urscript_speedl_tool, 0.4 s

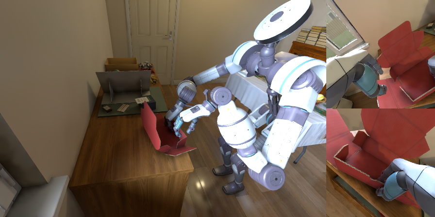R 92 701 805, 9 100 4, -92 10 -37, 0, tips 22 46 153, 33 62 153, 6 64 152. L 127 540 595, -13 99 0, 94 12 32, 37, tips 21 -29 153, 30 -87 154, 6 -85 155. Base. Camera 726, 2 56 83, 100 -4 0

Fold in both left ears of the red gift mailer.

speedl(in_tool([0.094, 0.013, -0.013, -0.01, 0.03, 0.21]), a=5) # right
rq_move(255) # right
set_thumb([0.000, 0.000, 0.000]) # right
set_index([0.000, 0.000, 0.000]) # right
set_middle([0.000, 0.000, 0.000]) # right
speedl(in_tool([-0.098, 0.043, -0.034, 0.10, -0.05, 0.31]), a=5) # left
rq_move(205) # left
set_thumb([0.002, -0.019, -0.005]) # left
set_index([0.000, 0.015, -0.004]) # left
set_middle([0.000, 0.011, -0.004]) # left
set_base([0.000, 0.000, 0.000])
